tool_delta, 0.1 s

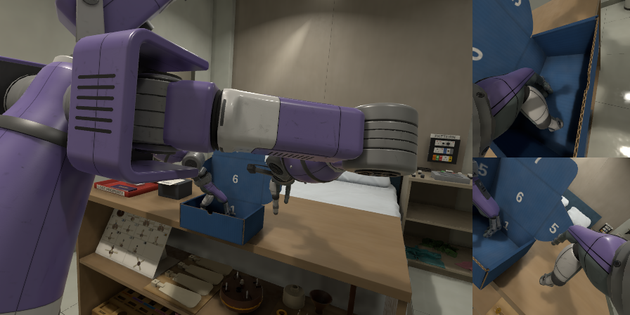R 140 259 798, 5 97 24, 21 -25 95, 96, tips 14 10 125, 21 105 124, -1 154 101, -13 68 121. L -64 369 908, -15 99 -4, -95 -16 -26, 61, tips 15 -9 124, 21 -85 125, 4 -85 125, -12 -85 122. Base. Camera 1192, 1 15 99, 100 -6 0

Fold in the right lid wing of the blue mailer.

R524485495500499501500t500499500i500500500m512503497 L500505515495500500504t500500500i502492500m500502502 B500500500
